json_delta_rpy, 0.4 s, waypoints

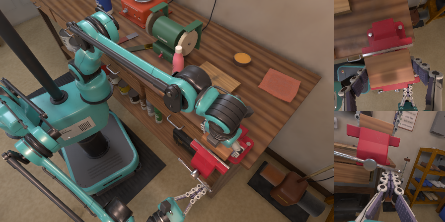R 712 338 19, -5 100 0, 100 5 0, 0. L 636 444 134, -6 25 -97, 97 23 0, 99. Camera 779 168 730, -47 27 -84, 52 85 -2

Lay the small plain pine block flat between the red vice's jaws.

{"right": {"position": {"x": 0.1, "y": -0.1, "z": -0.1}}, "left": {"position": {"x": 1.8, "y": 0.2, "z": -53.3}, "rotation": {"roll": 0.0, "pitch": -0.2, "yaw": 0.0}, "grip": 0.77}}
